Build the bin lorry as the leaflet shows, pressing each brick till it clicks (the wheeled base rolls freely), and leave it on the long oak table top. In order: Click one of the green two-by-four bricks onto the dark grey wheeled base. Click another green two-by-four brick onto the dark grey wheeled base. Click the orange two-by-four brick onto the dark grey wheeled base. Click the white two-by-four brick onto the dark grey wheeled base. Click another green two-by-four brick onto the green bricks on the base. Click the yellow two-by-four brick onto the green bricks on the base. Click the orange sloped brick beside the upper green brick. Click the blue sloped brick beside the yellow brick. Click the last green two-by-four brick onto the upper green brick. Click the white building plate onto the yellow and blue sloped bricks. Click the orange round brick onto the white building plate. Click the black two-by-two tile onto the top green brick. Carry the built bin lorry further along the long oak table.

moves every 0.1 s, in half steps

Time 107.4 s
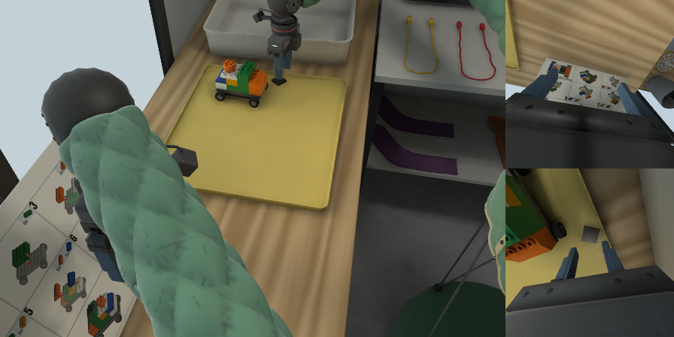C546 R515685515500600500540500592044e629616569 L457626335500600500481500402110e535597238

R501496498500428500500e488496496
R501494498500428500500
R501492498502428501500
R501494496500430500500
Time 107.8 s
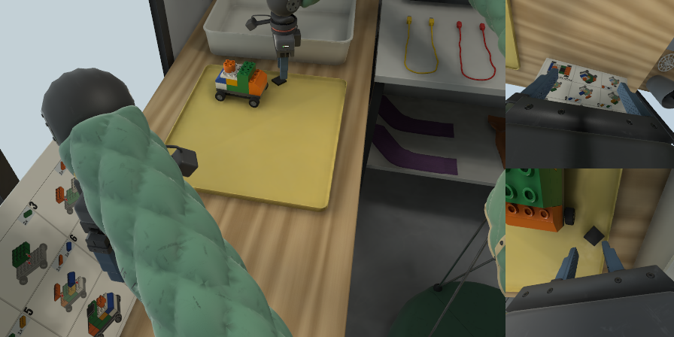C546 R515684515500600500487500599044e629616569 L457626335500600500481500402110e535597238

R502496497500428500500e485500497
R501496498500428500500
R501494498499428502500
R501496498500428500500e485502497
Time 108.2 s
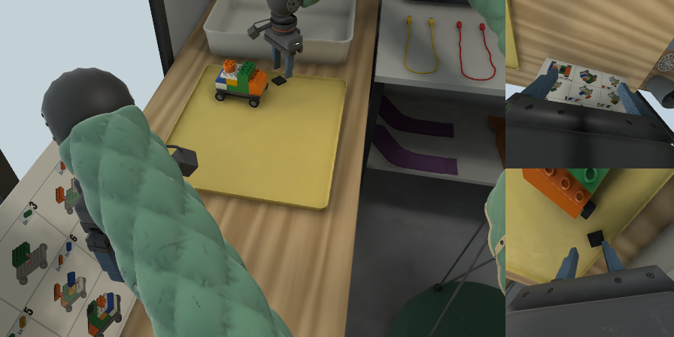C546 R515684515500600500439500579044e629617570 L457626335500600500481500402110e535597238

R501494498500428500500
R499494497500428500500
R501496498500428500500e483502496
R501496498500428500500
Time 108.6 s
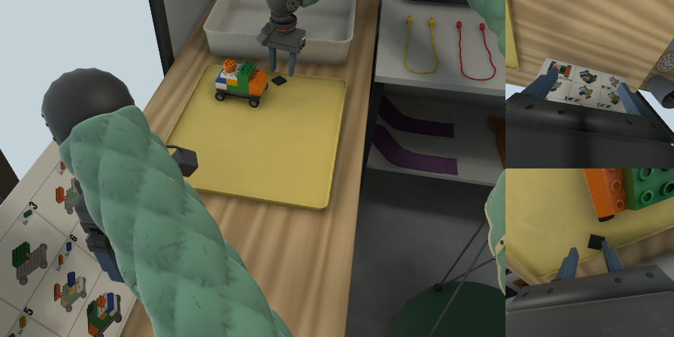C546 R515684515500600500407500538044e629618570 L457626335500600500481500402110e535597238

R502494497500428500500e489496498
R502496497500428500500
R499496497500428500500
R501498498500428500500
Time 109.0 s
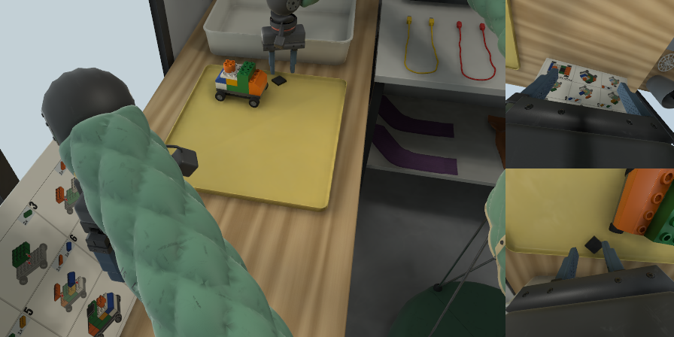C546 R515684515500600500401500485044e628618570 L457626335500600500481500402110e535597238

R501498498500432500500e489498498
R502500497500438500500
R499502497500454500500
R501502498500468500500
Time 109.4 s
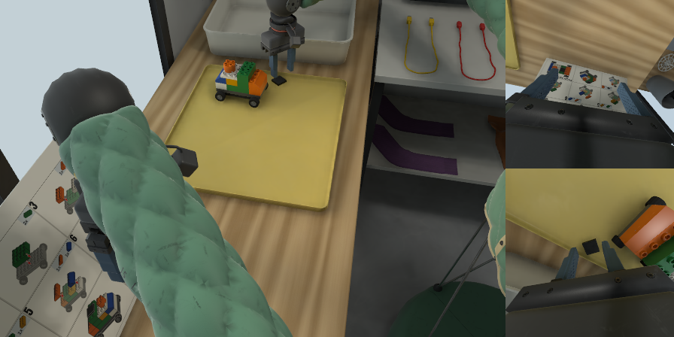C546 R515684515500600500417500445044e628618570 L457626335500600500481500402110e535597238

R501502498500484500500
hold
hold
hold
R504496498500496500500
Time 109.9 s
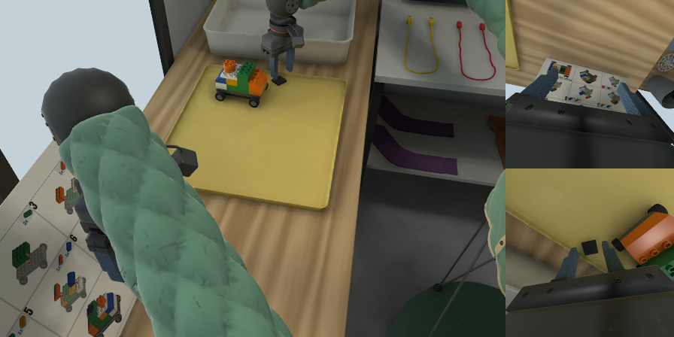C546 R515685515500600500421500439044e628619570 L457626335500600500481500402110e535597238

R504500498500492500500
R504518498
R504536498
R503538499
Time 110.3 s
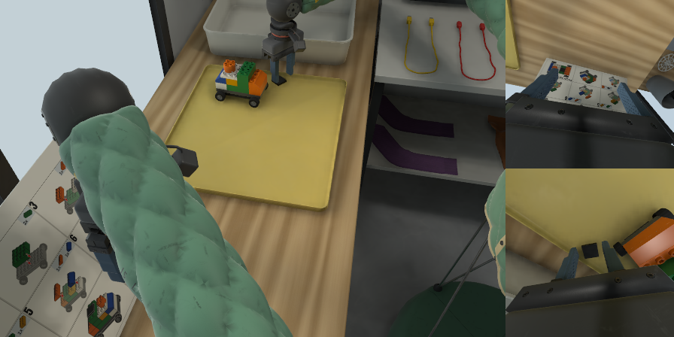C546 R515689514500600500423500436044e628620570 L457626335500600500481500402110e535597238

R501530498e481502496
R501516498
hold
hold
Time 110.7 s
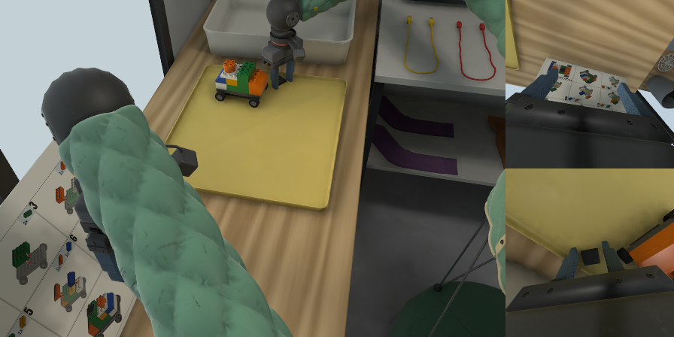C546 R515694515500600500423500436044e628621570 L457626335500600500481500402110e535597238

hold
hold
hold
R501496498500500500474
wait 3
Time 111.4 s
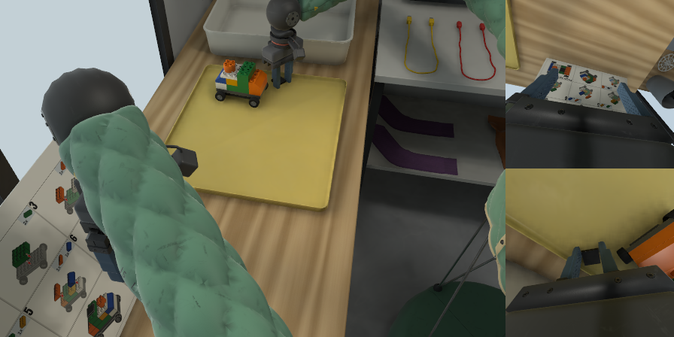C546 R515694515500600500423500436031e628621570 L457626335500600500481500402110e535597238

hold
hold
R501484498
R501466498
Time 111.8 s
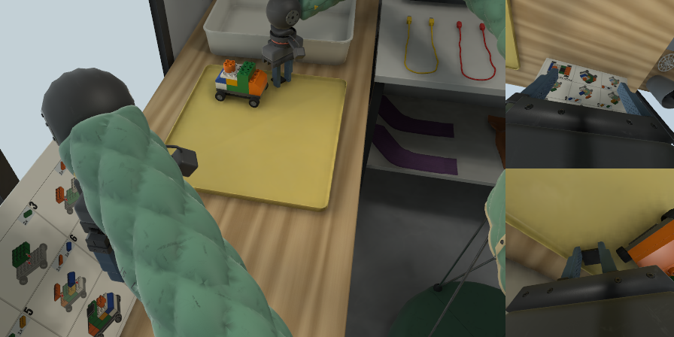C546 R515692515500600500423500436031e628621570 L457626335500600500481500402110e535597238

R515458489
R537468474
R553488466
R555510465
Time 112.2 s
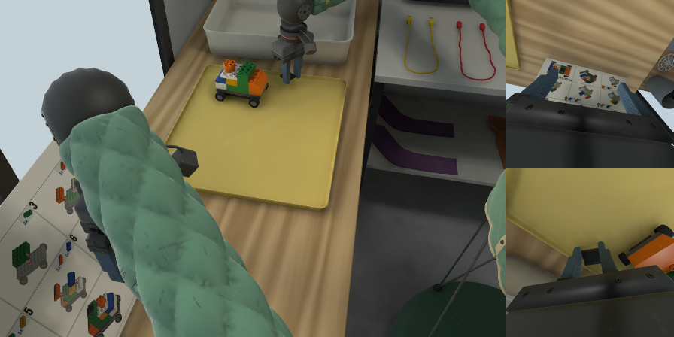C546 R523688510500600500423500436031e632621571 L457626335500600500481500402110e535597238

R544524472e511504502
R523526484500500500500e496504499
R510520492e491502499
R502512497e487502498
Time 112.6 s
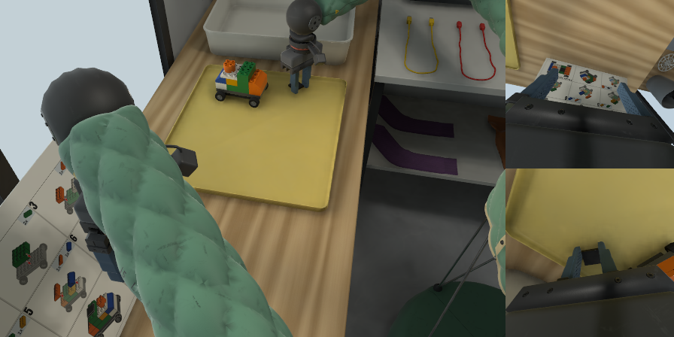C546 R527693507500600500423500436031e635622571 L457626335500600500481500402110e535597238

R501504498
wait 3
R501496498500500500512
hold
hold
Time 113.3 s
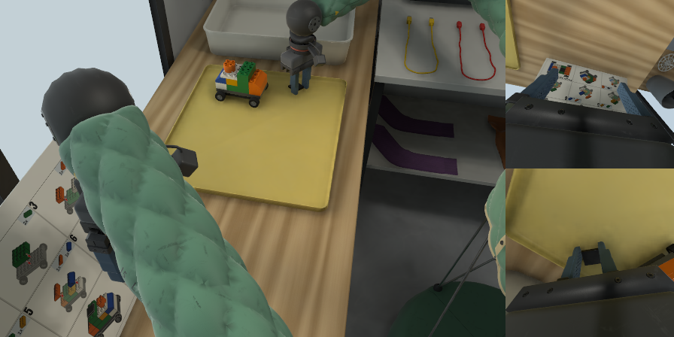C546 R527694507500600500423500436031e635623572 L457626335500600500481500402110e535597238

hold
hold
hold
R500494500500500500504
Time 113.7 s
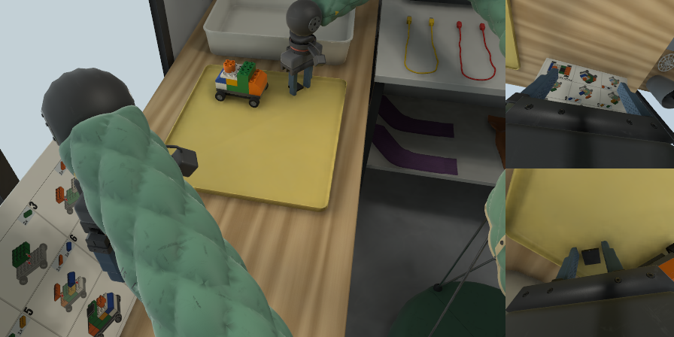C546 R527694507500600500423500436043e635623572 L457626335500600500481500402110e535597238

R497474505
R492456512500502500500
R489454512502504501500
R489464512502506501500
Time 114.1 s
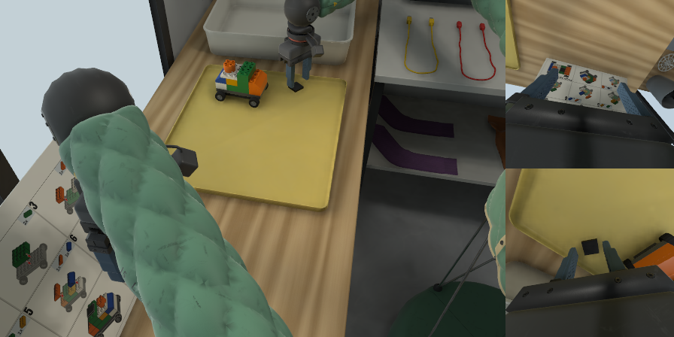C546 R525687509500600500422500437047e635621571 L457626335500600500481500402110e535597238

R494480508500504500500
hold
hold
R501496498
R501500498
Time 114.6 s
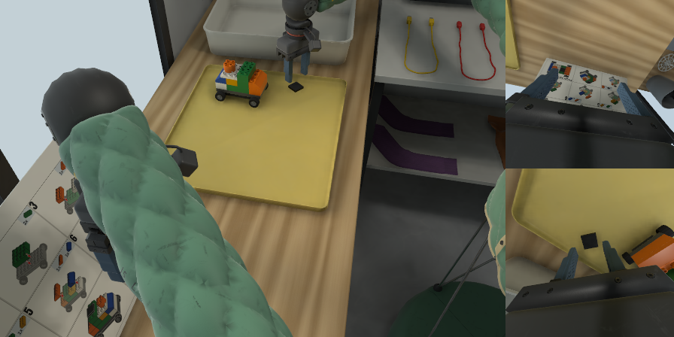C546 R524685510500600500421500438047e635621571 L457626335500600500481500402110e535597238

R501518498500502500500
R503536499e488502499
R502538501500502500500
R503528499
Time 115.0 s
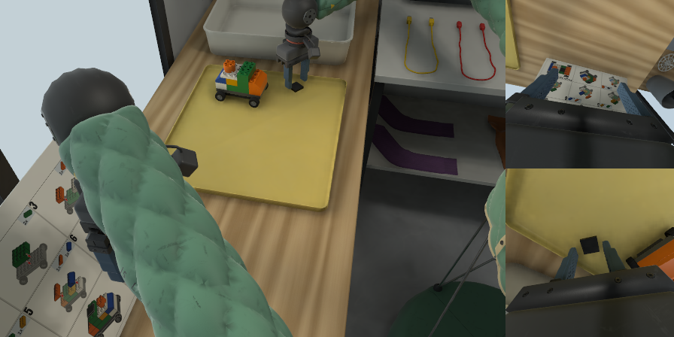C546 R524690510500600500421500439047e634622571 L457626335500600500481500402110e535597238

R504516498
hold
R501496498
hold
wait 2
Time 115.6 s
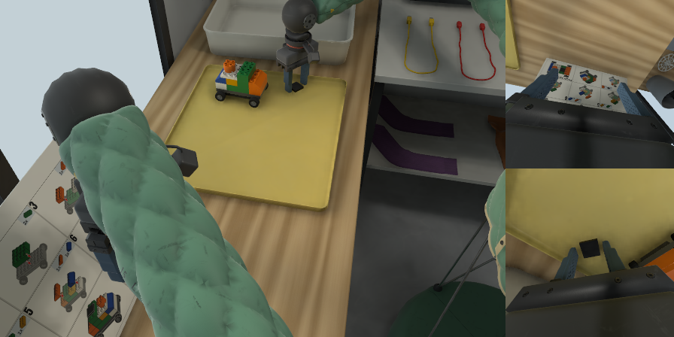C546 R525694510500600500420500440047e634623571 L457626335500600500481500402110e535597238

R501496498502500501471
hold
R501496498500500500500
hold
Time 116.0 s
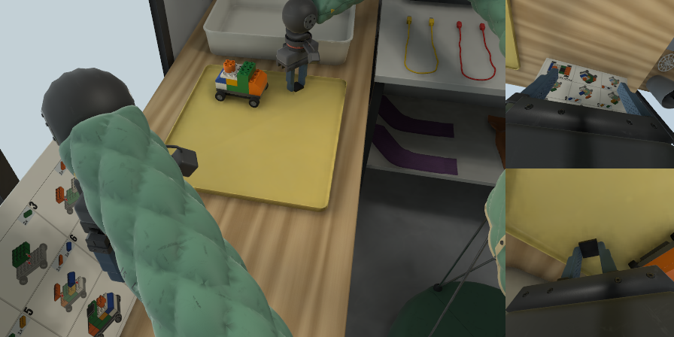C546 R524694510500600500420500440031e634623571 L457626335500600500481500402110e535597238

R501482498
R499456497500502500500
R489430495500510500500
R472412491500524500500e466462489
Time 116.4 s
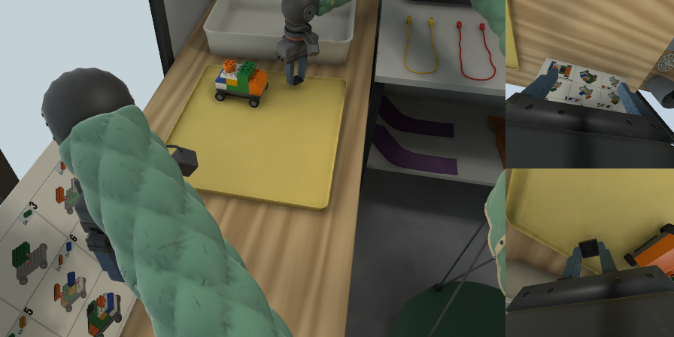C546 R523686510500600500419500442031e634621571 L457626335500600500481500402110e535597238

R453412487500540500500
R435422482500554500500
R422440480502562501500
R413454479502570501500e408452464
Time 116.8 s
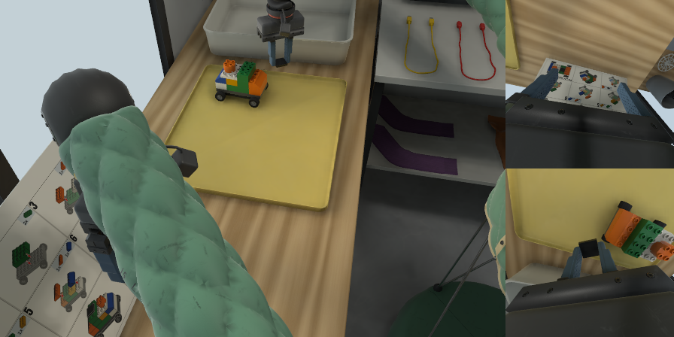C546 R510670507500600500403500475031e622612567 L457626335500600500481500402110e535597238

R415470478500570500500
R423480478500564500500
R435490482502554501500
R455500488502538501500
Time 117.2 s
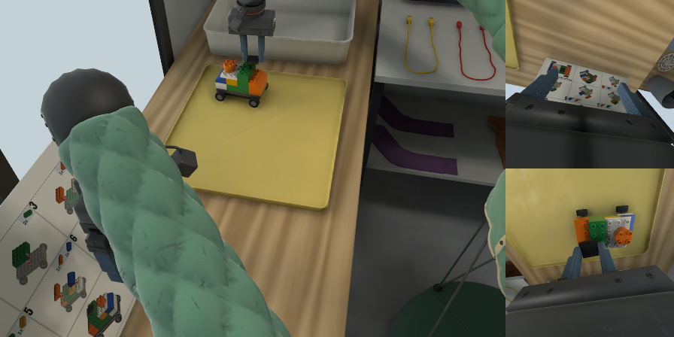C546 R494666503501600500402501521031e607605560 L457626335500600500481500402110e535597238

R474502492501524503500
hold
hold
hold
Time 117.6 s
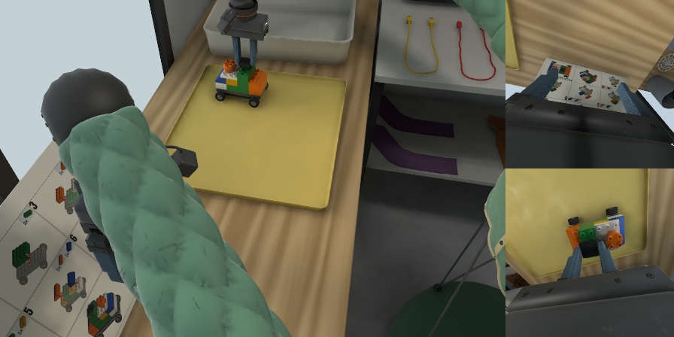C546 R490667502500600500405500532031e604604558 L457626335500600500481500402110e535597238

hold
R500498500
hold
hold
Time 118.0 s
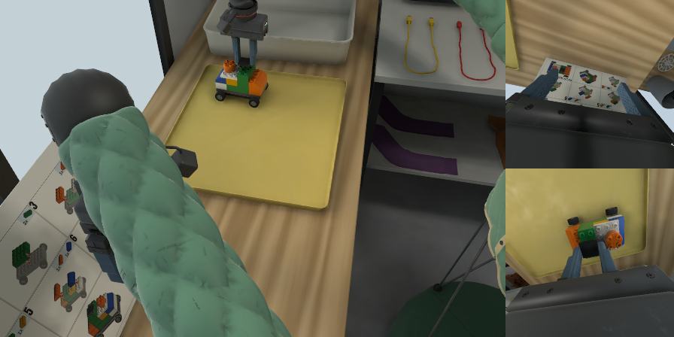C546 R490667502500600500405500531031e603604558 L457626334500600500481500402110e535597238

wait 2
R503506502
R504514505
R504514505
R503508502e487498494
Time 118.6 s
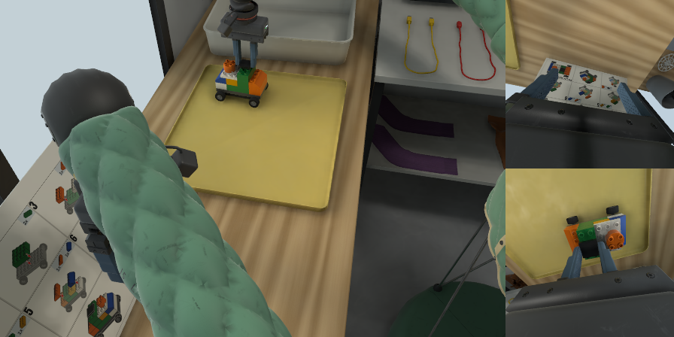C546 R490669503500600500405500531031e604605559 L457626335500600500481500402110e535597238

R502506501e486498493
R501502498500500500500
R502500497
R501502496
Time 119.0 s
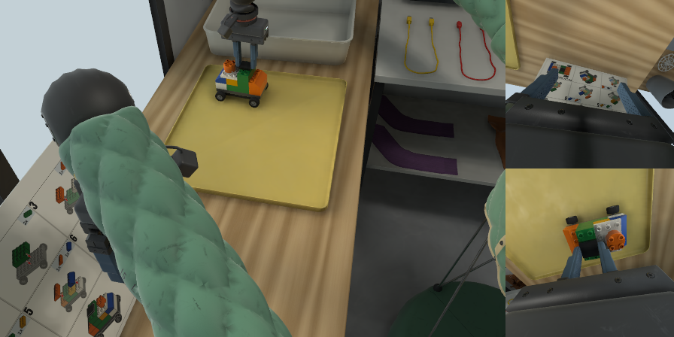C546 R490670503500600500405500531031e604605559 L457626334500600500481500402110e535597238

R499502494
R499502494
R501508496
R503514499
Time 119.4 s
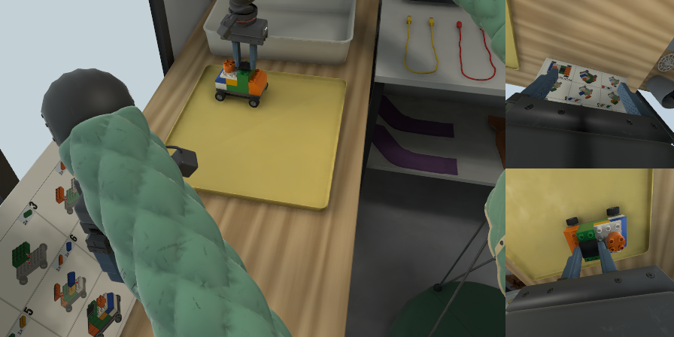C546 R490670502500600500405500531031e603605558 L457626335500600500481500402110e535597238

R503518499
R503522499
R503524499
hold
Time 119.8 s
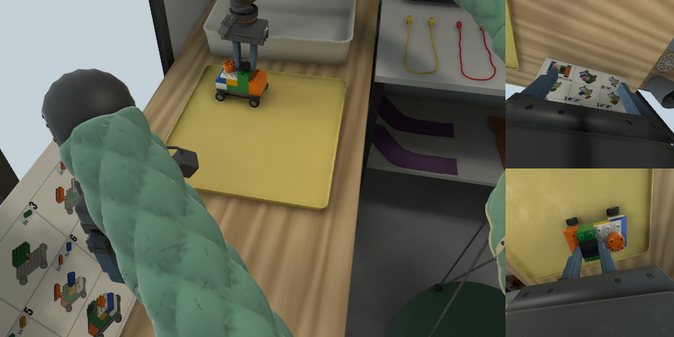C546 R490670502500600500405499531031e603605558 L457626334500600500481500402110e534597238

hold
hold
hold
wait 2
R503514499
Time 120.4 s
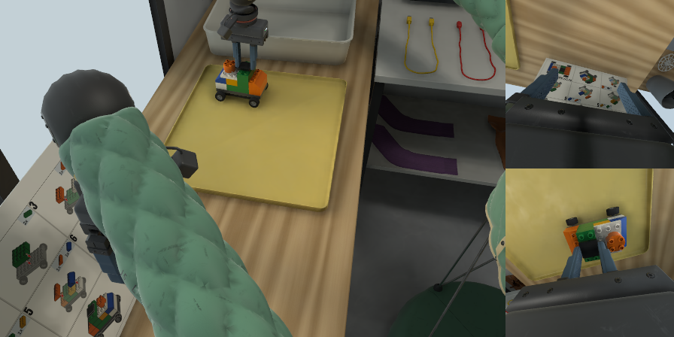C546 R490670502500600501405499531031e603605558 L457626334500600500481500402110e534597238

R503504499
R503496499
R503490499
hold
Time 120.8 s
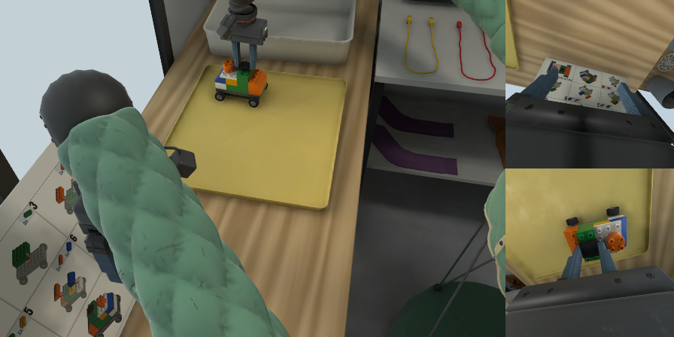C546 R490670502500600500405500531031e603605558 L457626335500600500481500402110e535597238

R504492498
hold
hold
hold
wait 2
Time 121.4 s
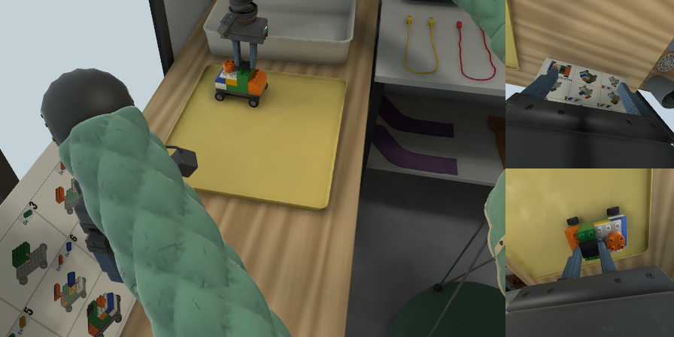C546 R490669502500600500405500531031e603605558 L457626335500600500481500402110e535597238

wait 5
R501500498
hold
R503500499
R503500499
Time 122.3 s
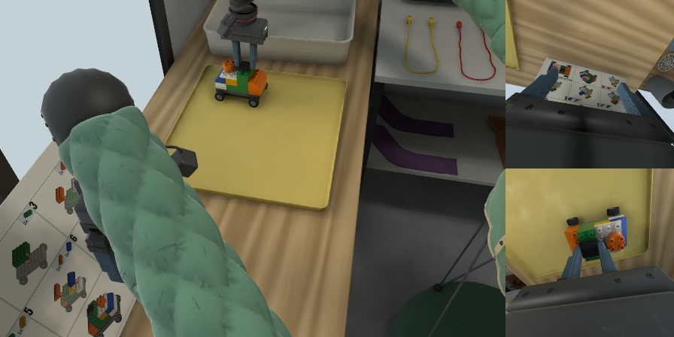C546 R490670502500600500405500531031e603605558 L457626335500600500481500402110e535597238

R502502501
R502502501
R503500502
R503498502
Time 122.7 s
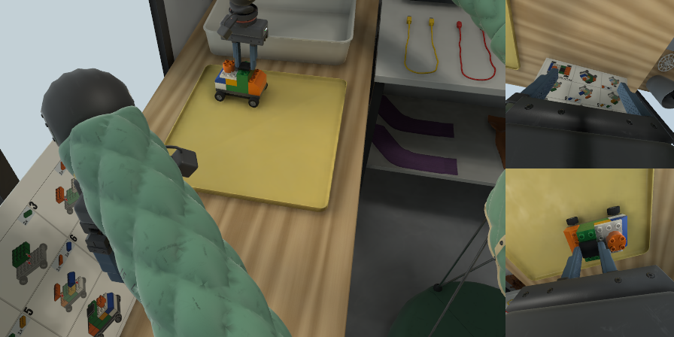C546 R490670502500600500405500531031e604605559 L457626335500600500481500402110e535597238

R504500505
R503506502
R502512501
R502514501
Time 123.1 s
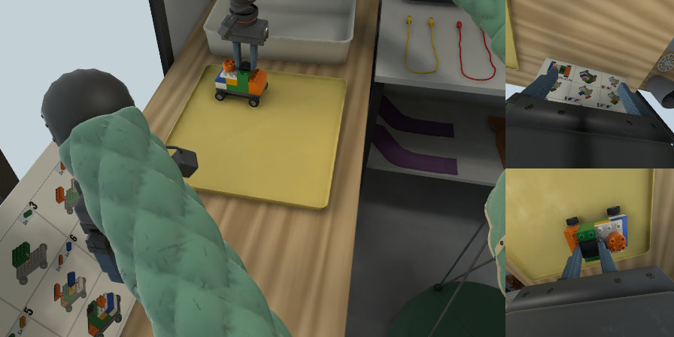C546 R490671503500600500405500531031e604606559 L457626334500600500481500402110e535597238

R502516501
R503514499
hold
hold
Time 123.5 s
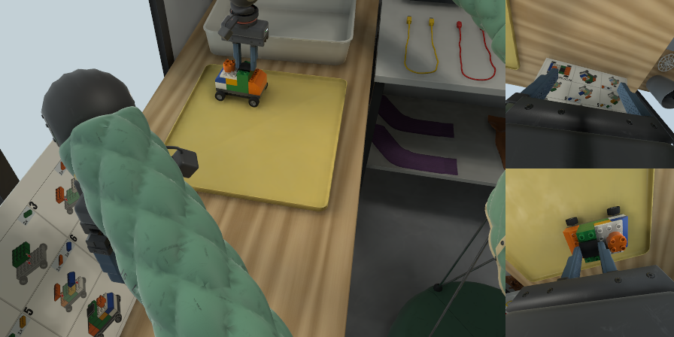C546 R490671503499600500405499531031e604606559 L457626334500600500481500402110e535597238

hold
hold
hold
R503512499499500497506
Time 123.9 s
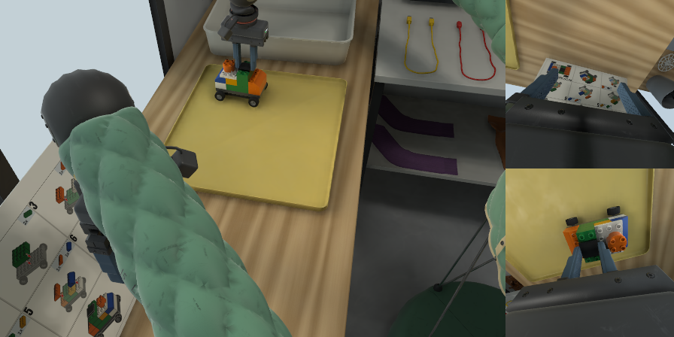C546 R490671503499600500405499531031e604606559 L457626334500600500481500402110e534597238

R503506499
R503498499498500499510
R503496499
R504488501
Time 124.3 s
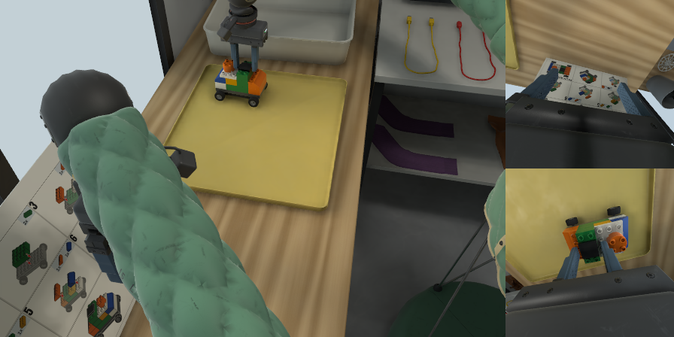C546 R490672503500600499405500531041e604607559 L457626335500600500481500402110e535597238

R504472498502494501500e488486492
R501460498502484501540
R498466499500464500540
R497482501499446497522
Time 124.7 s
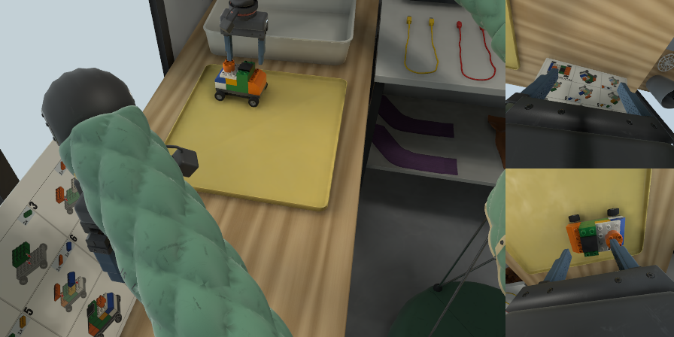C546 R490666503500600500402500519081e604604559 L457626334500600500481500402110e535597238

R494490501501436498500e481504492
R496494499500436500500e483504493
R497494501500434500500
R497494501500434500500
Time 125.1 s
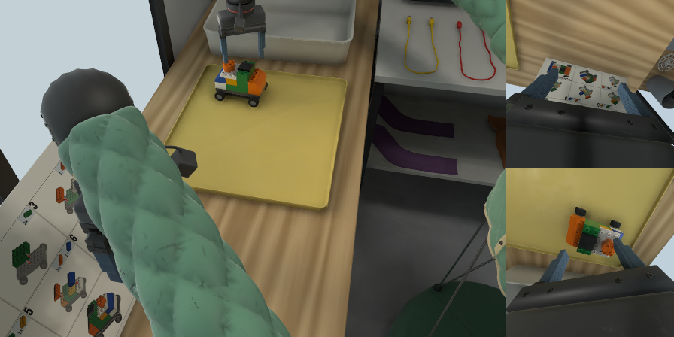C546 R488665503500600500404500471084e603605558 L457626335500600500481500402110e535597238

R497498501500434500500e482510495
R494498501500434500500
R494498501500434500500
R496500499500434500500e482512495
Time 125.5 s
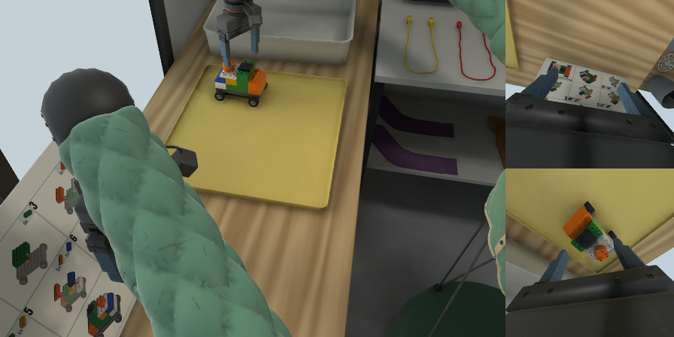C546 R487665504500600500430500429084e601607558 L457626335500600500481500402110e535597238

R497502501500440500500
R497500501500444500500
R498502499500456500500e485506494
R500502500500470500500
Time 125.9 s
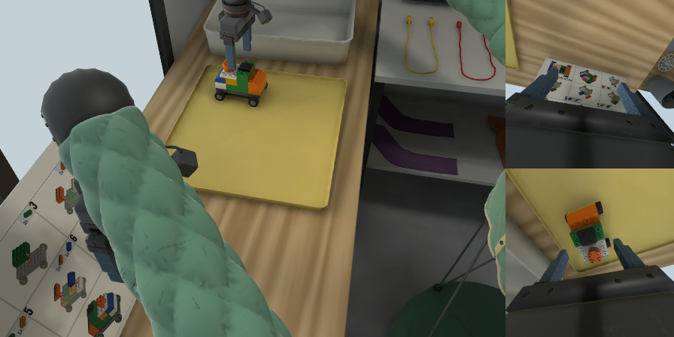C546 R486666504500600500463500407084e601609558 L457626335500600500481500402110e535597238

R501500498500486500500
hold
hold
hold
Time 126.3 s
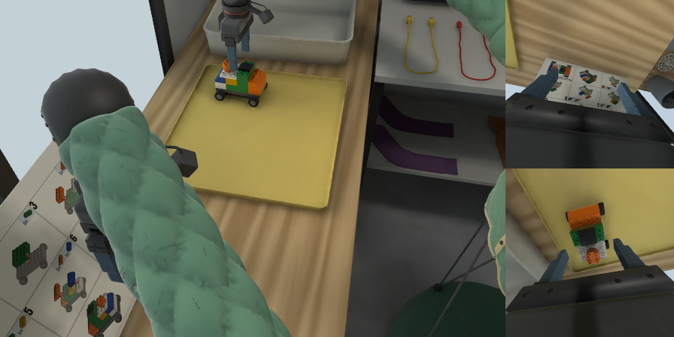C546 R486666504500600500469500405084e601609558 L457626335500600500481500402110e535597238

R502514501500496500500
R502534501500494500500
R502554501
R503562499e487520498
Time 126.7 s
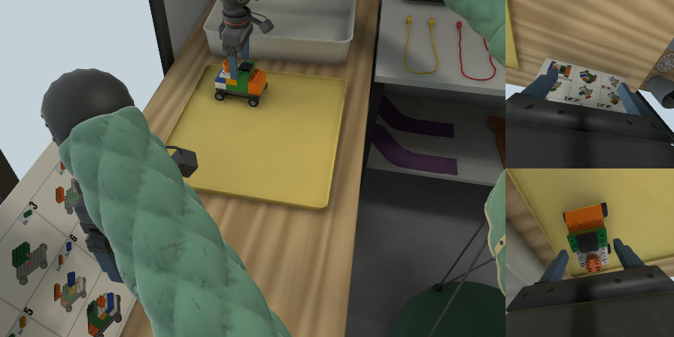C546 R486675504501600500471500404084e600612559 L457626335500600500481500402110e535597238

R503564499
R501554498
R501542498
R503528499
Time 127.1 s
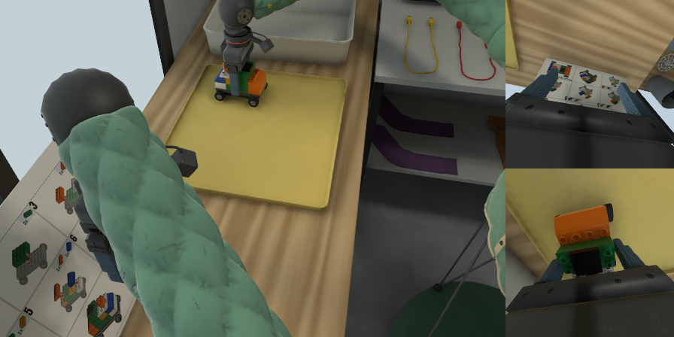C546 R486686504501600500471500404084e599615559 L457626335500600500481500402110e535597238

R503512499
hold
hold
hold
R500496500499500502466
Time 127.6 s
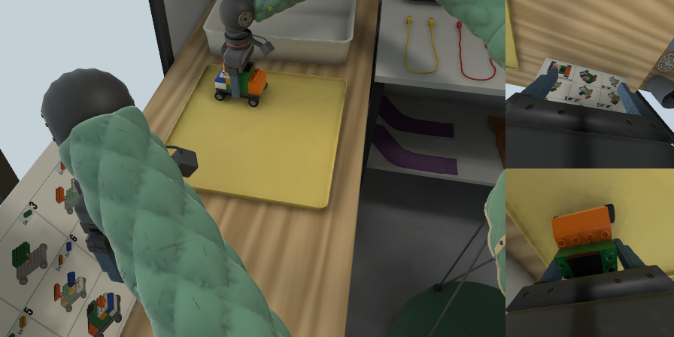C546 R486687504500600500471500404084e599616559 L457626335500600500481500402110e535597238

hold
hold
hold
hold
hold
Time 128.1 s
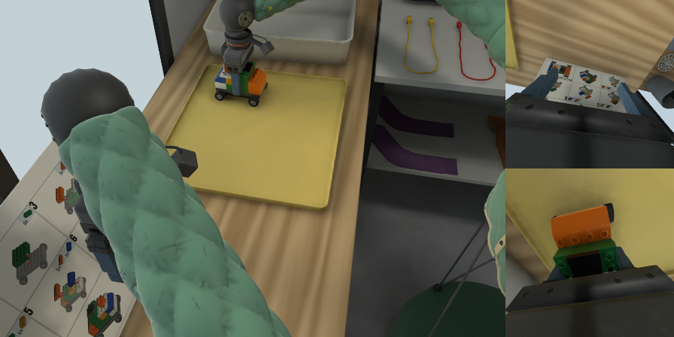C546 R486687504500600500471500404064e599617559 L457626335500600500481500402110e535597238

R502484497
R503460492500502500500
R504452469500510500500
R505462429500524500500e463476477
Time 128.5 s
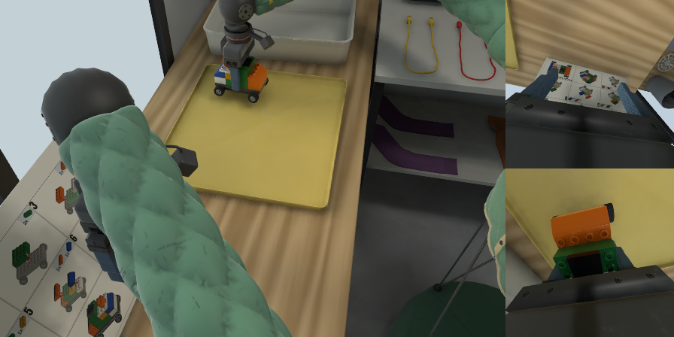C546 R486682502500600499468499405064e599615559 L457626335500600500481500402110e535597238

R508482401503532499500e447478468
R509490392501536498500e443482466
R508494394500536500500e444482464
R506492395499536502500e442482460
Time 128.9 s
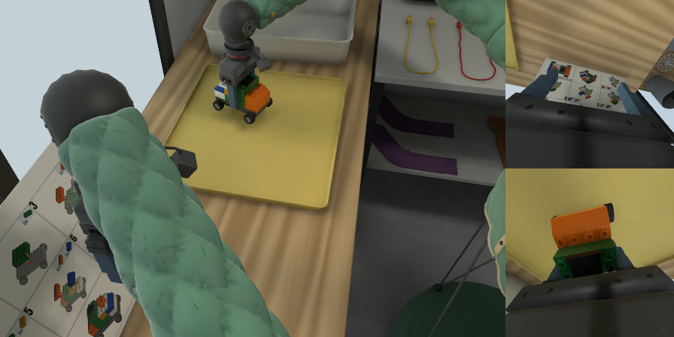C546 R488680477500600501442501418064e590609553 L457626334500600500481500402110e535597238

R508492396499534502500e441486459
R510494398500534500500e439486455
R509496395500536500500e436486451
R508498396498536499500e437488450
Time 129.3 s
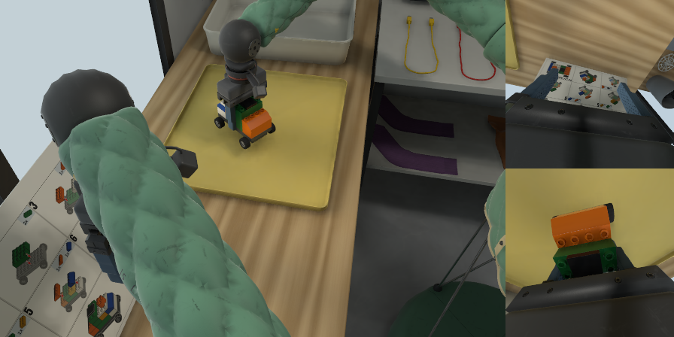C546 R489679455500600501423500436064e579605544 L457626334500600500481500402110e535597238

R509498395497536501500e436486444
R509498395499536502500e438486443
R509496395500536500500e435486436
R508496396500536500500e436488434
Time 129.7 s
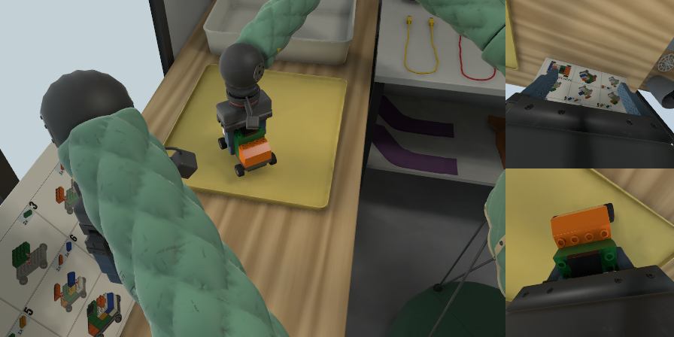C546 R491679432500600500409501459064e567600533 L457626334500600500481500402110e535597238

R509498395500536500500e434488426
R510500398499534502500e441490428
R508500396499536502500e441490423
R509498399499536502500e444492423
